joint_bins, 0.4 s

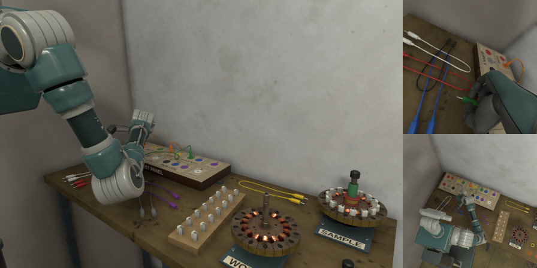R joints 11 15 -27 105 38 -76 -25, 440 16 50, -6 4 -100, 53 85 0, 1, tips 18 34 106, 19 56 108, 7 44 67, -10 42 60, -22 40 54. Torso joints 839. Base. Camera -244 -690 439, 84 47 -28, 48 -88 -3

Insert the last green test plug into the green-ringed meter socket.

148 126 131 154 128 92 145 0 128 130 128 128 126 128 128 128 125 128 129 125 127 130 126 128 128 128 128
